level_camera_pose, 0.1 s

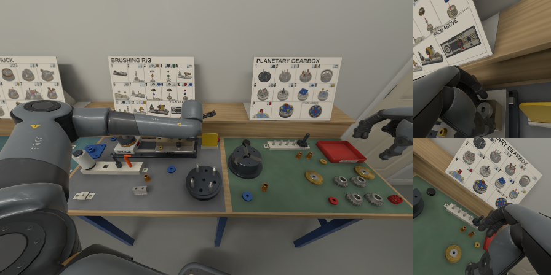R 445 258 263, 0 100 0, 9 0 100, 62, tips 17 7 124, 27 86 125, 6 86 125, -13 40 67. L -87 448 513, 2 100 1, 53 0 -85, 36, tips 17 -20 124, 26 -73 125, 6 -73 124, -13 -40 67. Base. Head 15 42. Camera 1401, 0 67 74, 100 0 0
R611564316500600500509500600062t500500500i500500500m500500500r500500500 L478612378502600501553500415036t500500500i500500500m500500500r500500500 B500500500 E500500

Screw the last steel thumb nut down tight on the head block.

R611564316500600500509500600063 L478612378501600501587500450028t500495500i499506500m500506500
